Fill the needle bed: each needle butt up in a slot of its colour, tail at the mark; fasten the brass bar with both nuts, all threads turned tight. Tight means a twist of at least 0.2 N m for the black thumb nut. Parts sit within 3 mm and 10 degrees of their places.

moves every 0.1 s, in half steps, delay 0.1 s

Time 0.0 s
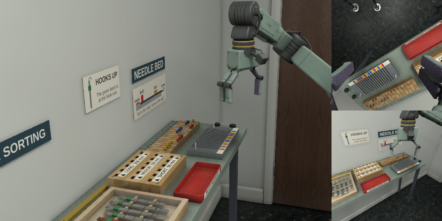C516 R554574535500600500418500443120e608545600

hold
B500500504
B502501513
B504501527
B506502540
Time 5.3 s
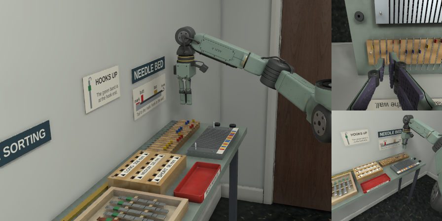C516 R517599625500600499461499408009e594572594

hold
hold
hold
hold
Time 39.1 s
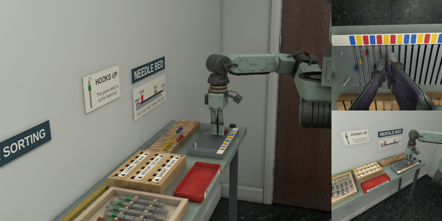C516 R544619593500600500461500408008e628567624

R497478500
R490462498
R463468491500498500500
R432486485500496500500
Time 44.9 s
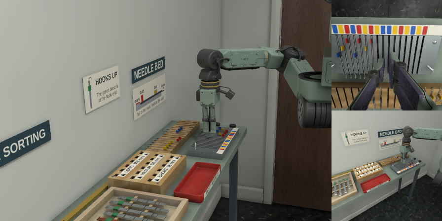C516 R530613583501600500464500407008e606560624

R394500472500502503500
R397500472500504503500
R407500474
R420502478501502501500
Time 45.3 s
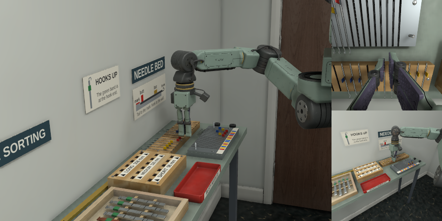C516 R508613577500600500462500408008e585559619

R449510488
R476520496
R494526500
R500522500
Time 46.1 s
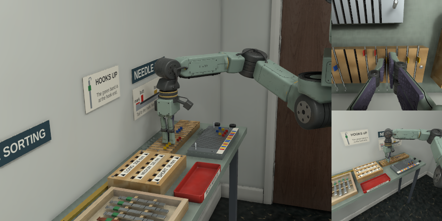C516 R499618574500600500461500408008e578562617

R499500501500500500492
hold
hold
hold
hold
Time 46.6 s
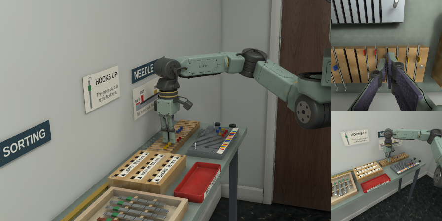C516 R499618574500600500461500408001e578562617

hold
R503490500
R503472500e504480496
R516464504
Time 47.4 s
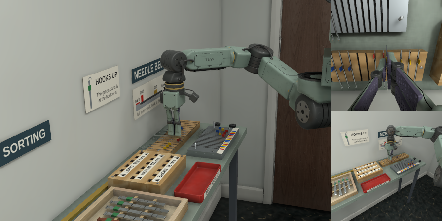C516 R508612577499600501461500408001e590558620

R600500531499500499500
R597500531
R597500531
R589504528
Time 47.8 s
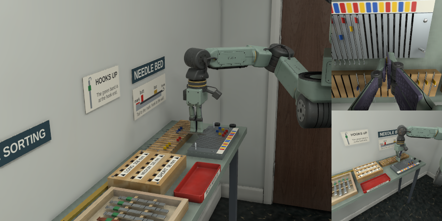C516 R529612584499600500461500408001e613560624

R568510520
R541516513
R518520507
R506518503
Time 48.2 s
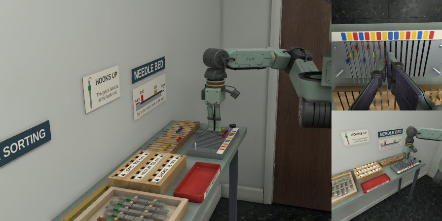C516 R541613587499600500461500408001e623563624

hold
hold
hold
R499506499
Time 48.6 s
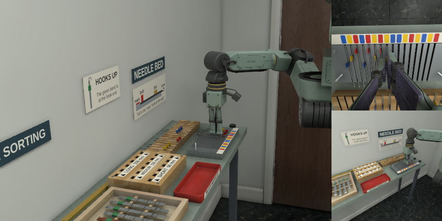C516 R541616588500600500461500408001e624564624

R499514499
R499518499
R500514500
R500508500
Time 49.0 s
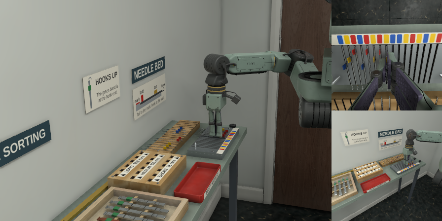C516 R541618587500600500461500408001e623565624

hold
hold
hold
R500500500500500500510
R500500500500500500503
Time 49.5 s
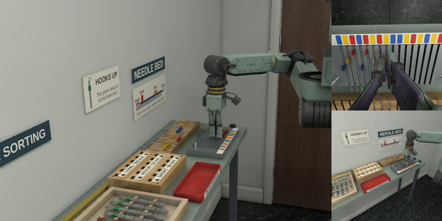C516 R541619587500600500461500408003e623566624

R500490500
R499472501
R484466510e490478496
R462476526
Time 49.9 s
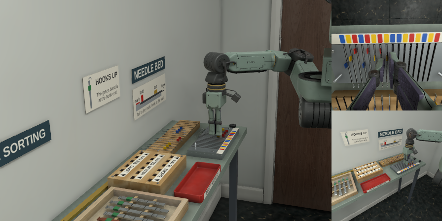C516 R540614588500600500461500408008e623563624

R439490543
R422498554
R415500559
R415500559
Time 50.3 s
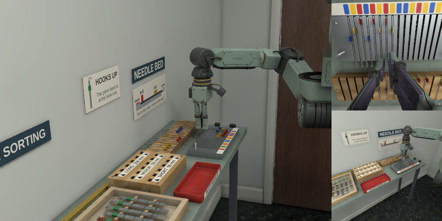C516 R525613599500600499461500408008e611563624

R416500557
R423502553
R447506538
R470514521
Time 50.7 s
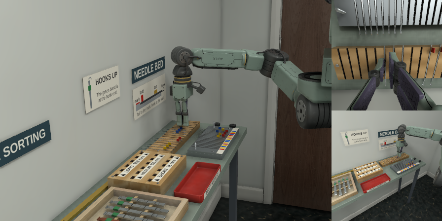C516 R510613609501600499461500408008e598564624

R490522507
R499524501
R500518500
R500508500
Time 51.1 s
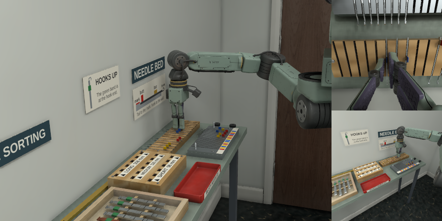C516 R509618610500600500461500408008e598566624

hold
hold
R500500500500500500492
hold
hold
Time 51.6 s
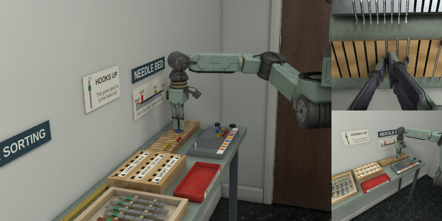C516 R509618610500600500461500408005e598567624

hold
hold
hold
R501490499
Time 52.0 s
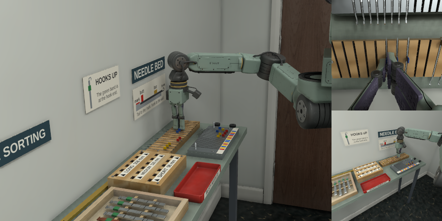C516 R509618610500600500461500408001e598567624

R501470499
R514464489
R533474471
R554490452
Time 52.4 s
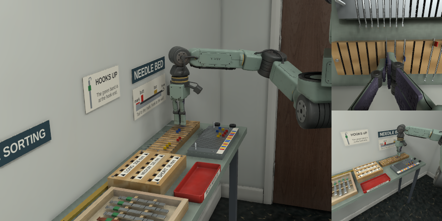C516 R512612607500600500461500408001e600564624

R570496440
R580498433
R581500429e558488499
R574504436
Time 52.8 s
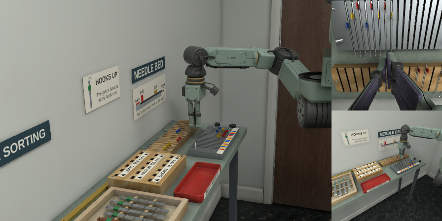C516 R527612594499600501461500408001e612562624

R561510448
R539514468
R517520483
R503518494
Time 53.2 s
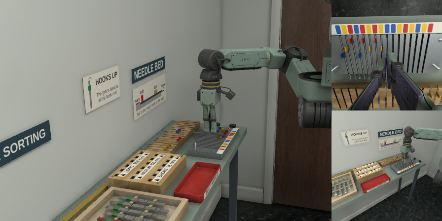C516 R537614586500600500461500408001e618562624

hold
hold
hold
R501504501
R503510500
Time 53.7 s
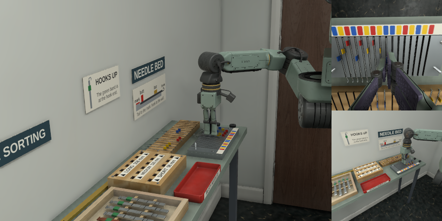C516 R536616586500600500461500408001e618563624

R501514499
R500514500
R500510500
R500504500
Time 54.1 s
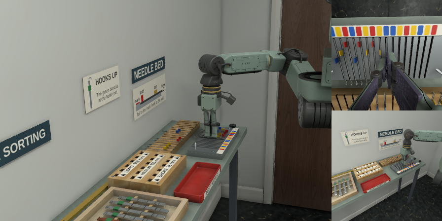C516 R537618586500600500461500408001e618564625

hold
hold
R500500500500500500510
R500500500500500500503
R500490500
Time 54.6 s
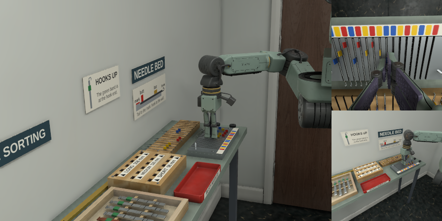C516 R537619586500600500461500408005e618564625

R499472501
R486466508
R466476522
R443488536
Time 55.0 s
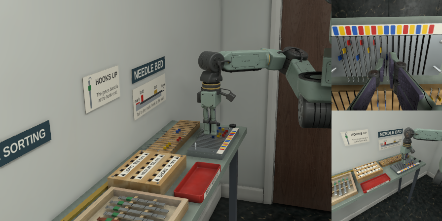C516 R535614587500600500461500408008e616562624

R425496549
R416500554
R415502556
R423502550
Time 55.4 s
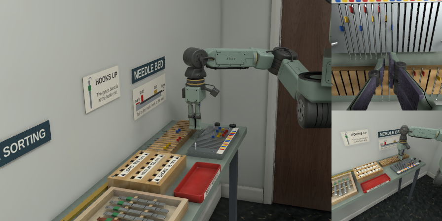C516 R519613597500600499461500408008e603563624

R435500542
R454506528
R476518515
R494526506
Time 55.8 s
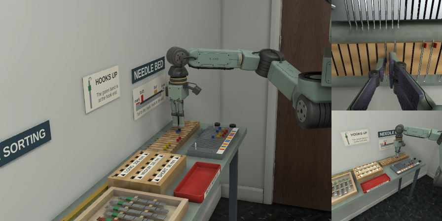C516 R507614605500600499461500408008e595564623

R500524500
R500516500
hold
hold
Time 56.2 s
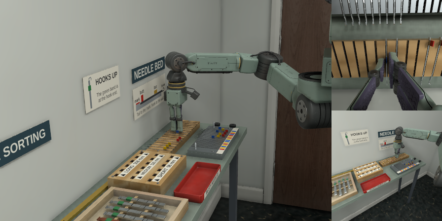C516 R507618605500600500461500408008e595566623

R500500500
hold
R500500500500500500492
hold
hold
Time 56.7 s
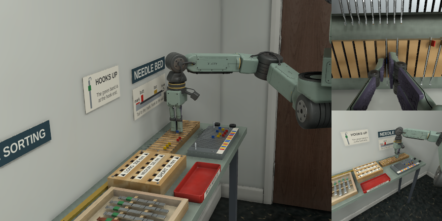C516 R507618605500600500461500408004e595566623

hold
R500490500
R501472499
R511464492
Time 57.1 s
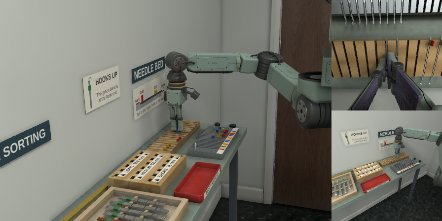C516 R507615605500600500461500408001e595565623

R529472478
R550486459
R567494446e551486503
R576500440e555486502
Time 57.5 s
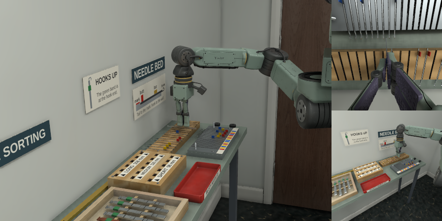C516 R516611597499600501461500408001e603562624

R580500436
R570504443
R557510452
R536516471
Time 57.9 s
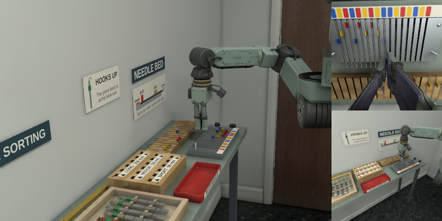C516 R531612586499600501461500408001e613561624

R517520486
R504516496
R500508500
hold
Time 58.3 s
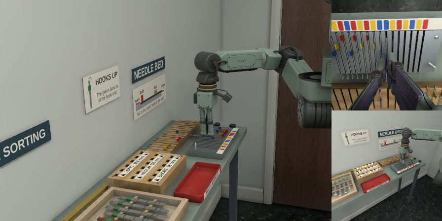C516 R533615584500600500461500408001e614562624

hold
R500508500
R500514500
R500516500
R499514499
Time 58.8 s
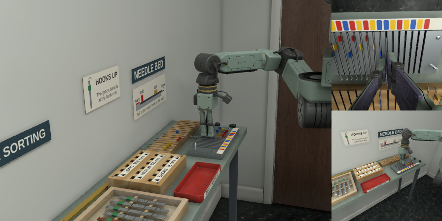C516 R533617584500600500461500408001e614563624

R499510499
hold
hold
hold
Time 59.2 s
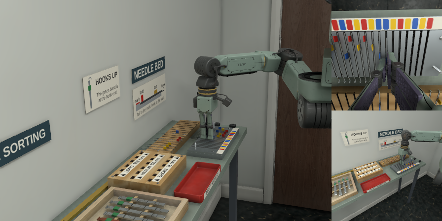C516 R533619584500600500461500408001e613564625

R500500500500500500510
R500500500500500500503
R494500503
R486500506
R482500501
